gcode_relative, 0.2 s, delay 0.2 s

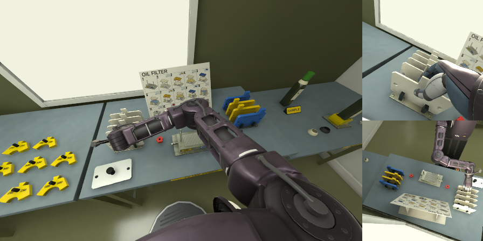R 509 141 108, 15 32 -93, 98 -16 10, 17, tips 13 24 105, 18 54 105, 3 54 105, -10 54 102, -23 56 92. Base. Head -20 50. Camera 124 -27 600, 60 -22 -77, -34 -94 0

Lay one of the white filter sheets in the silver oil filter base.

G91 G1 X0.2 Y-0.1 Z-0.5 A0.0 B0.0 C0.0 S15.9
M100 (thumb) -0.1 2.6 0.9
M100 (index) 0.0 -2.6 0.0
M100 (middle) 0.0 -2.7 0.7
M100 (ring) 0.0 -3.0 0.0
M100 (little) -0.1 -3.8 0.0
